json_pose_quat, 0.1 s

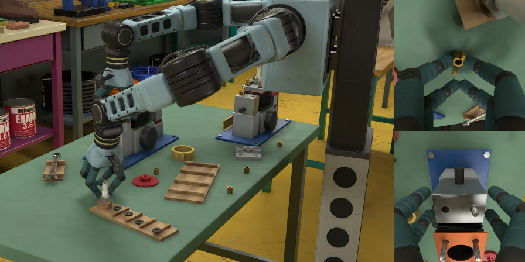R 525 54 130, 1 1 -100, 98 -18 1, 74, tips 18 -45 131, 19 45 131, -19 45 131, -19 -45 131. L 461 299 21, 21 -19 -96, 67 74 0, 11, tips 19 12 130, 19 -15 131, -19 -6 128, -19 7 128. Base. Camera -150 1585 648, 26 -91 -32, -96 -29 3
{"right": {"position": [0.525, 0.054, 0.130], "rotation": [0.001, 0.769, 0.639, 0.006], "gripper": 0.074, "thumb": [0.018, -0.045, 0.131], "index": [0.019, 0.045, 0.131], "middle": [-0.019, 0.045, 0.131], "ring": [-0.019, -0.045, 0.131]}, "left": {"position": [0.461, 0.299, 0.021], "rotation": [0.135, 0.356, 0.923, -0.052], "gripper": 0.011, "thumb": [0.019, 0.012, 0.130], "index": [0.019, -0.015, 0.131], "middle": [-0.019, -0.006, 0.128], "ring": [-0.019, 0.007, 0.128]}, "base": [0.000, 0.000, 0.000]}

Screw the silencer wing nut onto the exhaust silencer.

{"right": {"position": [0.525, 0.054, 0.131], "thumb": [0.018, -0.046, 0.131]}, "left": {"position": [0.462, 0.299, 0.020], "rotation": [0.136, 0.356, 0.923, -0.051], "gripper": 0.000, "thumb": [0.019, 0.001, 0.126], "index": [0.019, 0.003, 0.123], "middle": [-0.019, 0.005, 0.123], "ring": [-0.019, -0.004, 0.123]}}
